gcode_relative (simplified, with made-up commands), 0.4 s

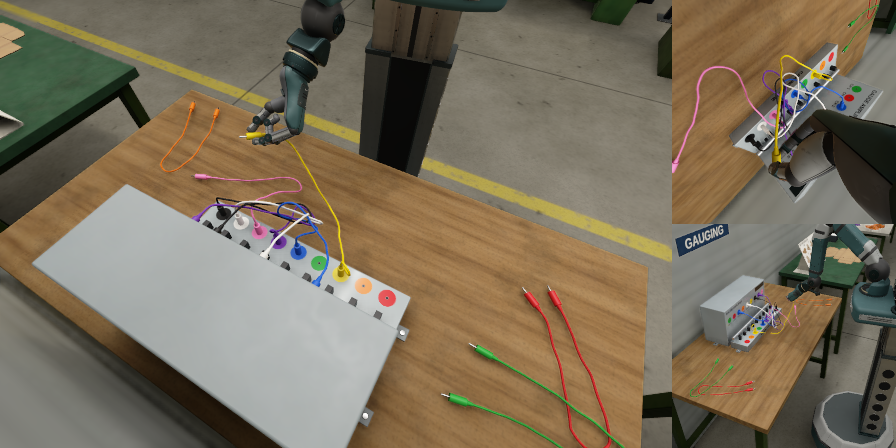R 522 -187 1018, 45 -77 -45, 61 63 -47, 2, tips 16 34 124, 16 58 126, 6 44 65. Camera 929 135 1447, -51 -20 -83, -35 94 -1

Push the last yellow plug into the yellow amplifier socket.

G91 G1 X60.8 Y33.9 Z7.9 A-5.8 B7.2 C12.8 S0.5
M100 (thumb) 0.8 3.2 -0.1
M100 (index) 0.2 -2.8 -1.5
M100 (middle) 0.1 1.1 -1.5
